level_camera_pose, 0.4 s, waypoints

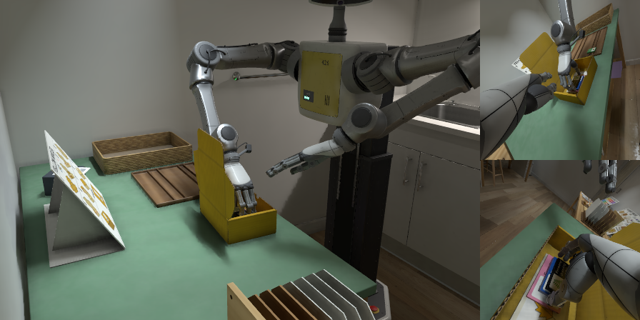R 7 548 1121, -1 100 -1, 42 -1 -91, 82, tips 11 2 134, 25 101 136, 7 101 135, -11 100 131. L 189 418 997, -10 99 1, 96 10 -28, 40, tips 30 -104 101, 29 -155 105, 5 -166 110, -19 -156 105. Base. Camera 1396, 0 33 95, 100 0 0
R502637530499600499542499409082t500500500i500500500m500500500r500500500 L547605499490599501596510472040t500500500i500500500m500500500r500500500 B500500500

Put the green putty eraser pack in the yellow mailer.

R502636530500600499542500409085t500499499i500501500m499501500r500502500 Lm500500501
